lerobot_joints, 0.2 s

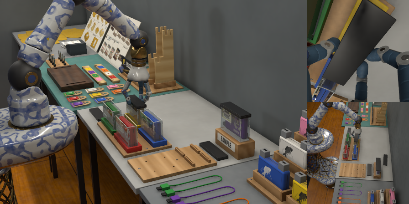R joints -18 34 -9 102 7 48 6, 499 87 109, -7 -1 -100, 100 0 -7, 34, tips 0 -37 146, 12 15 141, -12 15 141. Torso joints 549. Base. Camera -115 -1612 780, 35 87 -35, 92 -39 -4
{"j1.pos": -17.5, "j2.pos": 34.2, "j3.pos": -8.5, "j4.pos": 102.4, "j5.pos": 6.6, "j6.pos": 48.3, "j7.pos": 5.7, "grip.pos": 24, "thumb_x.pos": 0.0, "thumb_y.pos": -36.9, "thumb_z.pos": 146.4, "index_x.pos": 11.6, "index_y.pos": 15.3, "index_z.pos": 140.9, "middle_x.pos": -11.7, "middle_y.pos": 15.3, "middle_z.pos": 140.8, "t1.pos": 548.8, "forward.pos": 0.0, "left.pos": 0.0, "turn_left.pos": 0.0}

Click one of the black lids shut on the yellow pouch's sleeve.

{"j1.pos": -17.6, "j2.pos": 34.4, "j3.pos": -8.5, "j4.pos": 102.6, "j5.pos": 6.5, "j6.pos": 47.7, "j7.pos": 5.7, "grip.pos": 14, "thumb_x.pos": 0.0, "thumb_y.pos": -20.9, "thumb_z.pos": 142.4, "index_x.pos": 13.6, "index_y.pos": 10.3, "index_z.pos": 140.9, "middle_x.pos": -13.6, "middle_y.pos": 10.3, "middle_z.pos": 140.8, "t1.pos": 548.2, "forward.pos": 0.1, "left.pos": 0.0, "turn_left.pos": 0.0}
